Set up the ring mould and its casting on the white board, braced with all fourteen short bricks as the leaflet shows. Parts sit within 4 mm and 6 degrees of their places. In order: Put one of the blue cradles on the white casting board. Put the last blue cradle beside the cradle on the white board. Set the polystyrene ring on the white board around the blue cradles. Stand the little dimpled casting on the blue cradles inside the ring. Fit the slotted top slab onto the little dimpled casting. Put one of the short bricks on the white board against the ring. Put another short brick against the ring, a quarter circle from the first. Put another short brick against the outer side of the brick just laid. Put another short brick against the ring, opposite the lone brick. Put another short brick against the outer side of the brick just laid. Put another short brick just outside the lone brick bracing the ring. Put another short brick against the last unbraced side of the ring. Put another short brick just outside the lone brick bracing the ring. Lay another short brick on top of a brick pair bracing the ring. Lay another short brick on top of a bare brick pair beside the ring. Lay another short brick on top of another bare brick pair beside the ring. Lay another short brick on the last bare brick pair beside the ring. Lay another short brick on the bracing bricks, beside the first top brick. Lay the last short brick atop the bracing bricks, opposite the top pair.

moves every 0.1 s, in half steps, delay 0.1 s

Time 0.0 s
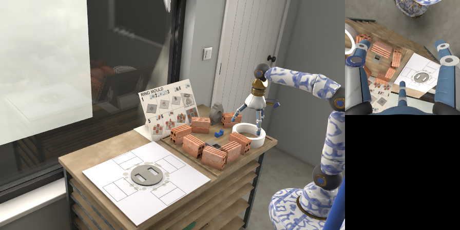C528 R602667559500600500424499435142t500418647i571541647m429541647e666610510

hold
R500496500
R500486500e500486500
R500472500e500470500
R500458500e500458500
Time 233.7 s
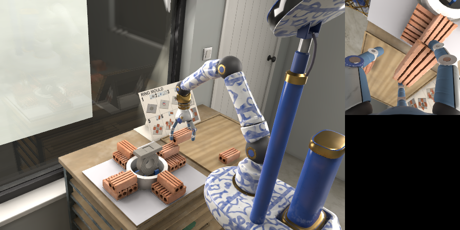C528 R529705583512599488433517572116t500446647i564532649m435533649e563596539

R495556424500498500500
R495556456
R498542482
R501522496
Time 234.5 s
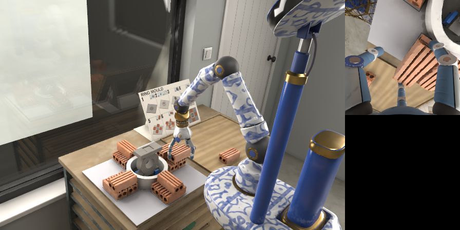C528 R528719566512598488432517571116t500446647i564532649m435533649e559596536

R492504500501500504500
R484510501501500506500
R482510502
R484508501
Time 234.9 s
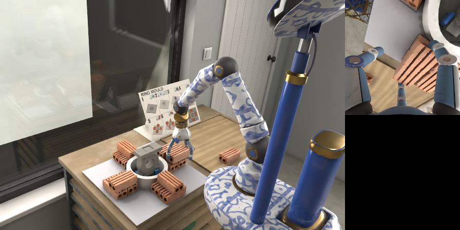C528 R526721566510599488432516571116t500446647i564532649m435533649e559597537

R490506500
R494504499
R498502500500500502500
hold
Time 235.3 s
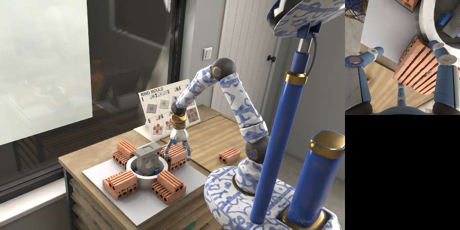C528 R524722566510599488432516571116t500446647i564532649m435533649e557599537

R500498500
hold
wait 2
Ri502501501m496502500
Ri510506497m489506496
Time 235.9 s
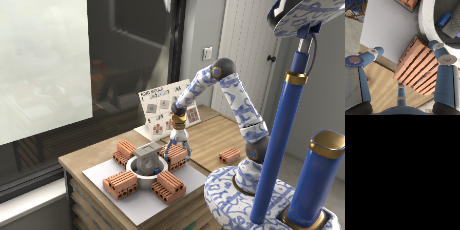C528 R524723566510599488432515571116t500446647i564532649m435533649e557599538

Ri514508494m486509494
Ri517510491m485509492
R502502500i512509493m491508495
Ri505507496
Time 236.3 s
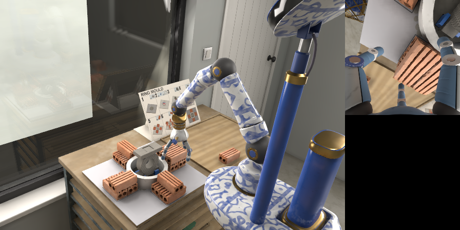C528 R524722566509599488432515571140t500446647i580541643m420542642e557599538

Ri500504499m500503499
hold
Ri499501500m501501500
Ri499500500
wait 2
R500482500
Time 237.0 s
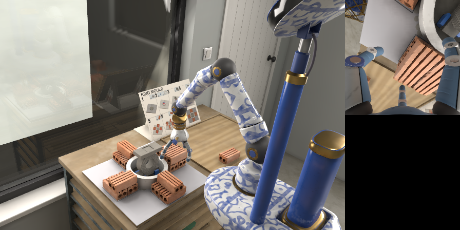C528 R524723566509599488432515571142t500446647i581547641m418547641e557599538

R507464503500500498500
R529454511498500498500
R555454520497500496500
R584470530495502495500
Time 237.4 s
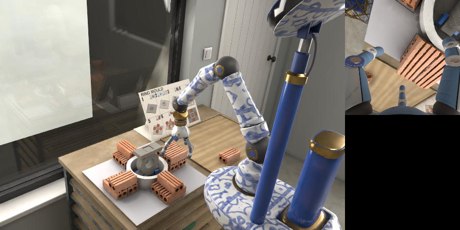C528 R526716567510599488431516571142t500446647i581547641m418547641e560596536

R603488534495502493500
R612500539493502493500
R614502540493504493500
R614502538492504491500
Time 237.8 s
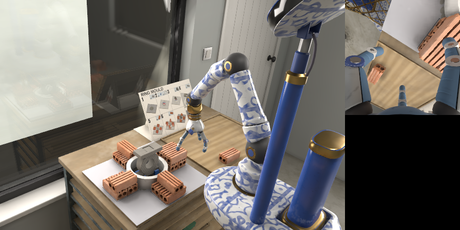C528 R546713574513598484433521571142t500446647i581547641m418547641e569593537

R612502539494502491500
R612502539495502493500
R614500540495502493500
R614500540494502491500
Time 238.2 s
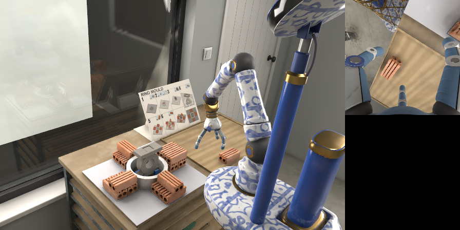C528 R570713582517596479436527572142t500446647i581547641m418547641e577594543

R609504537494502491500
R597522534495502493500
R579540527497502495500e528534545
R546548517
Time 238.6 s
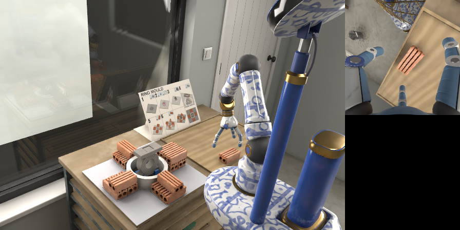C528 R593715590521594474438534571142t500446647i581547641m418547641e584598550

R518542507
R502524500
R498508498
R498502500500500500500
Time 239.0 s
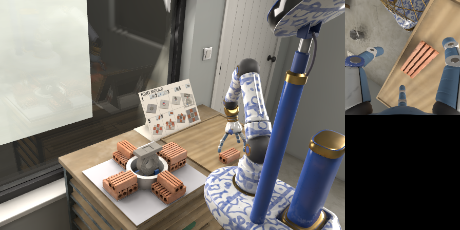C528 R599723592523594473439535571142t500446647i581547641m418547641e586603556

hold
R500500500
hold
hold
hold
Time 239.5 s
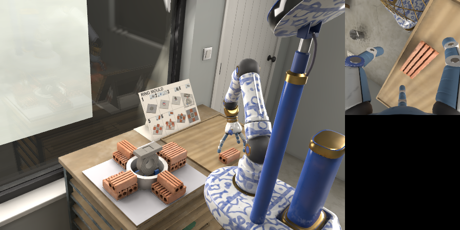C528 R599723592523594473439535571142t500446647i581547641m418547641e586603556

R500524498
R502546498500502502500
R502552498
R500540500
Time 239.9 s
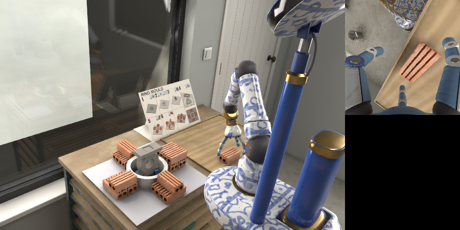C528 R600730592522594473440535572142t500446647i581547641m418547641e586606559

R500522500
hold
R500500498
hold
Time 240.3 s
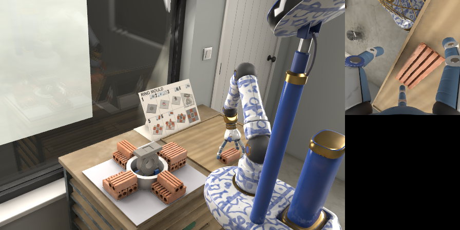C528 R600734592522594473440534572142t500446647i581547641m418547641e585609562

Ri494497504m505497503
Ri490494505m509495504
Ri482490508m518490508
Ri481489507m519490507
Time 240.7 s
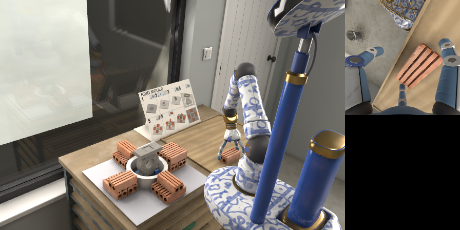C528 R599734592522594473440534572135t500446647i574543645m425543644e585609561

Ri481489506m519489506
R500500500i481489504m519490505
Ri480491504m520491504
Rm521494504
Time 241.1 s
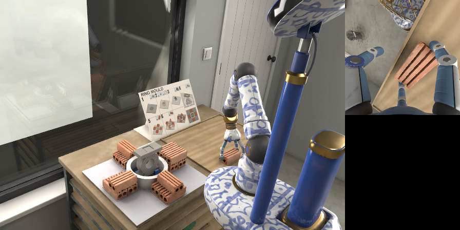C528 R599734592522594473440534572117t500446647i564533649m434534649e585609561

Ri481496503m520496503
Ri481497503
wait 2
R500484500
R500468500
R500456500
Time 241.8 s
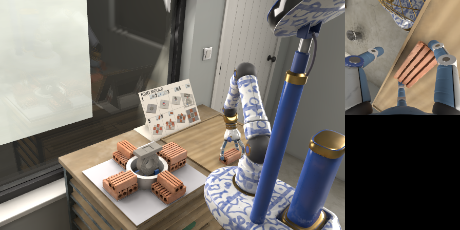C528 R599733592522594473440534572116t500446647i564532649m435533649e585608561

R500456500
R500470500
hold
hold
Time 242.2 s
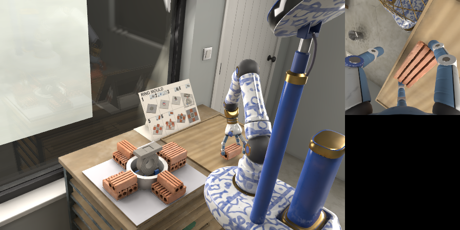C528 R599725592522594473440534572116t500446647i564532649m435533649e586604557

hold
hold
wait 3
R498464500
R498428500
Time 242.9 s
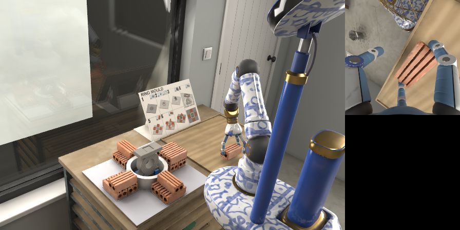C528 R599725592522594473440535572116t500446647i564532649m435533649e586604557

R500396498
R495380497502500500500
R480376492
R460382482
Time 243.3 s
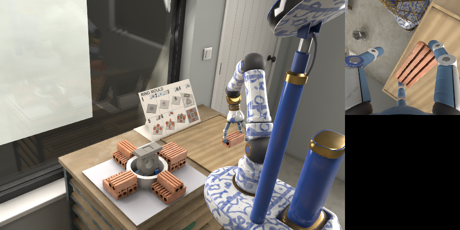C528 R598703592522594474439533572116t500446647i564532649m435533649e587594546

R433406469
R408432457
R392462450498498500500
R385484446
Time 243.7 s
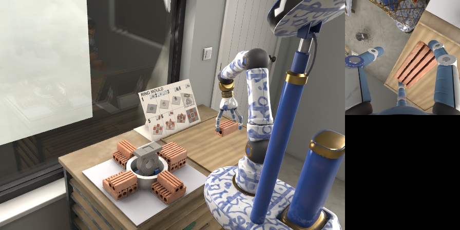C528 R583685584522594475439533572116t500446647i564532649m435533649e585586533

R381496446
R381500444
R383502444500498502500
R383502444500498502500
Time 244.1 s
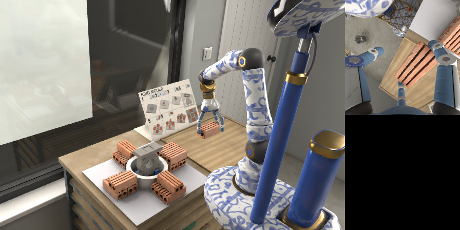C528 R559685572523594474439534571116t500446647i564532649m435533649e579585528

R381502444
R381502444
R381502446500498502500
R381502446
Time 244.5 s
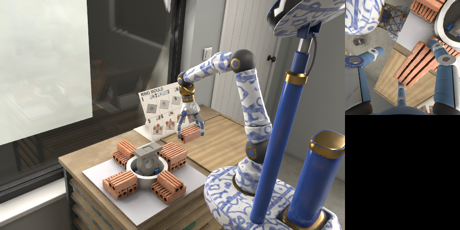C528 R534685560523594475438534570116t500446647i564532649m435533649e571586526

R381502444
R383502444
R381502444500498502500
R381502444
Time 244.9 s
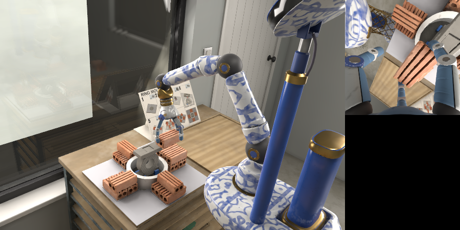C528 R509686549524594475437534570116t500446647i564532649m435533649e560591527

R381502444
R383502446
R381502446501498504500
R381504444
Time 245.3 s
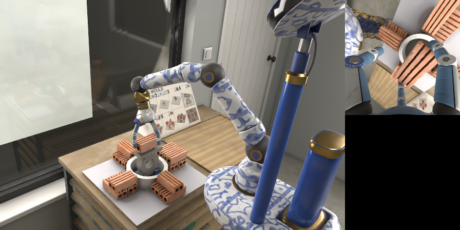C528 R485686537524594475436535569116t500446647i564532649m435533649e545601526

R383514444
R385528448
R399556455
R417584464500500502500
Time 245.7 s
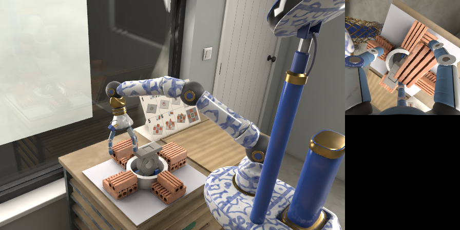C528 R461690525524594476435534568116t500446647i564532649m435533649e527620522

R446604476
R471608487
R487586498
R496560501
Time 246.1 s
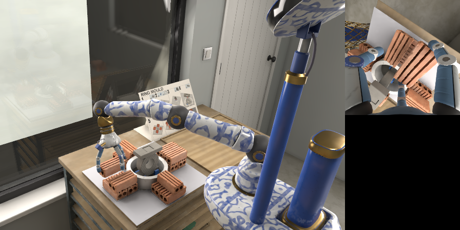C528 R452711520525594476435535568116t500446647i564532649m435533649e516645518

R498530502
R498510502
hold
hold
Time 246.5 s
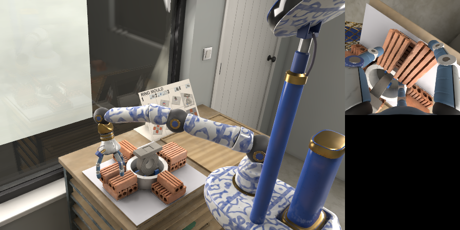C528 R451717520524594476435534568116t500446647i564532649m435533649e515649519

hold
hold
R510504500501498504500
R520508500499498504500
R524506499
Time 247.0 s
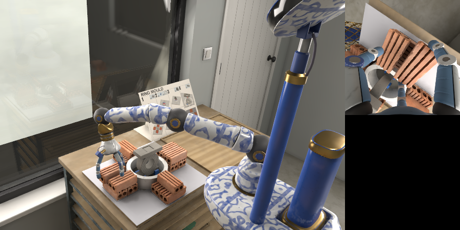C528 R451718520523594476435534568116t500446647i564532649m435533649e516646519

R516506501500500502500
R510506500
R506504501
R504500499
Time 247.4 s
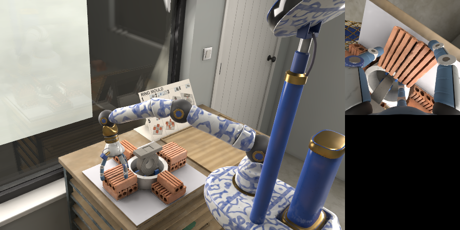C528 R455720520522594475434533568116t500446647i564532649m435533649e518638521

R500500500
hold
hold
hold
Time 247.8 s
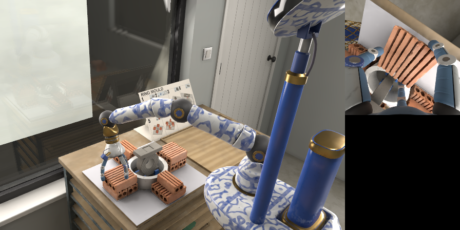C528 R456721520522594476434533568116t500446647i564532649m435533649e518638521

Ri507504498m492505498
Ri512507496m487508495
Ri515509494m484510493
R502502500i513509493m486509492
Ri510509494m492507495
R500500500i504506496m498504498
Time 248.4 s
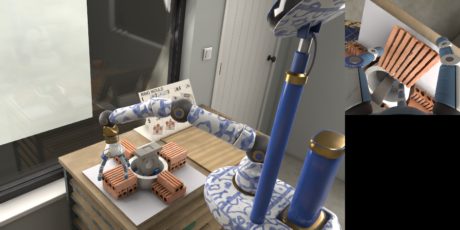C528 R456721520522594476434533568136t500446647i576539645m421541644e518638521

Rm502502500
Ri499501500
hold
hold
R500480500i499501500
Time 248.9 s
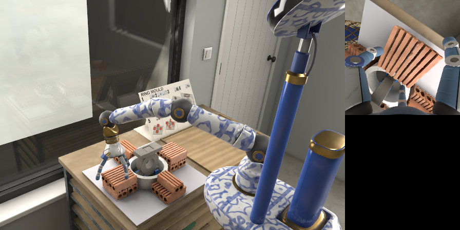C528 R456721520522594476434533568142t500446647i582546641m419546641e518638521

R500460500
R500436500
R500416500
R502402500
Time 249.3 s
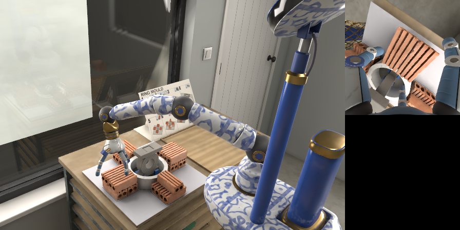C528 R456715520522595476434533568142t500446647i581547641m419546641e519634520

R506398499
R520400498
R538406494
R563426489
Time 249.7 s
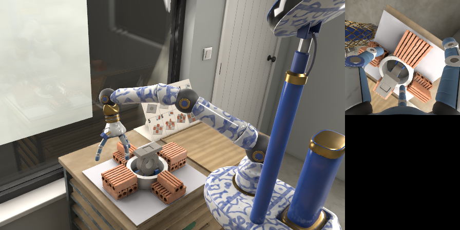C528 R457693520521595476434532568142t500446647i581547641m419546641e523624519

R585450485
R596470483
R595480483e577422497
R577488487
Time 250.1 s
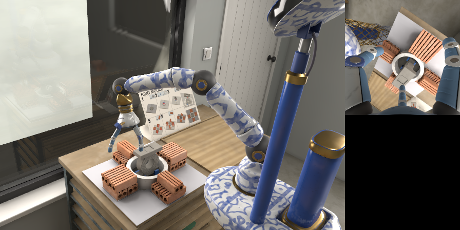C528 R470681518521595476434532568142t500446647i581547641m419546641e538604518

R554492493
R528496496
hold
hold
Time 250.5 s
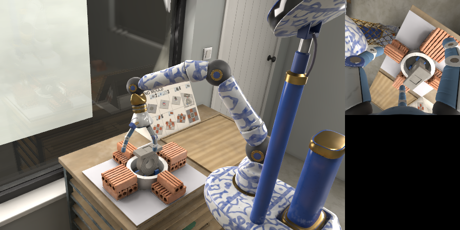C528 R485679515521595476434532568142t500446647i581547641m419546641e548595517

hold
hold
hold
hold
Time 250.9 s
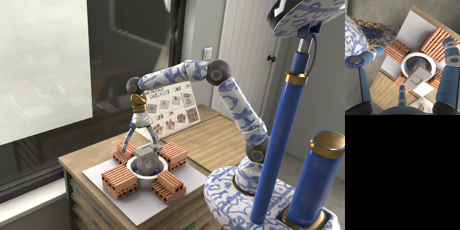C528 R485679515522594476434533568142t500446647i581547641m419546641e548595517

hold
hold
hold
hold
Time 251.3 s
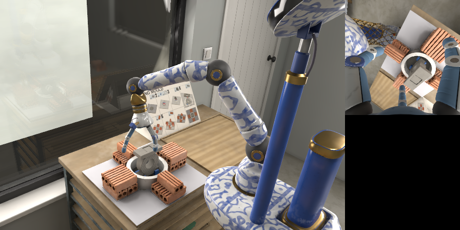C528 R485679515522594476434533568142t500446647i581547641m419546641e548595517

hold
hold
hold
hold
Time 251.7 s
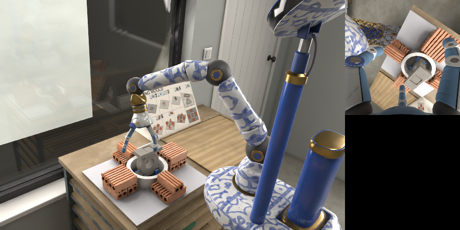C528 R485679515522594476434533568142t500446647i581547641m419546641e548595517

done
